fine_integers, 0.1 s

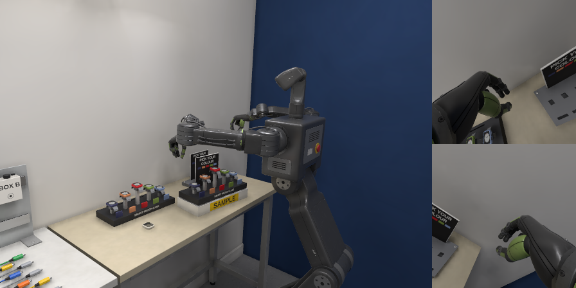R 538 -312 286, 38 0 -93, 93 0 38, 16, tips 15 31 125, 24 62 125, 6 62 125, -10 40 66, -22 39 59. L 615 99 196, -2 -3 -100, -100 2 2, 17, tips 15 -31 125, 24 -63 125, 6 -63 125, -10 -40 66, -21 -39 60. Base. Camera -523 1310 657, 58 -78 -23, -80 -60 3
53837,-31157,28590,20078,20098,3906,1580,1525,3129,12458,2354,6198,12521,647,6220,12543,-987,3995,6603,-2161,3885,5949,61523,9945,19621,21748,-22179,159,1708,1493,-3090,12457,2402,-6297,12543,620,-6299,12535,-960,-4019,6633,-2127,-3897,5970,0,0,0

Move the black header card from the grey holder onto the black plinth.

53846,-31167,28648,20075,20100,3930,1608,1532,3118,12460,2353,6155,12512,646,6234,12548,-992,3991,6594,-2140,3880,5953,62222,4245,20201,21735,-22362,97,1689,1503,-3065,12462,2338,-6274,12591,645,-6239,12543,-961,-4019,6645,-2098,-3874,6020,-3,16,1
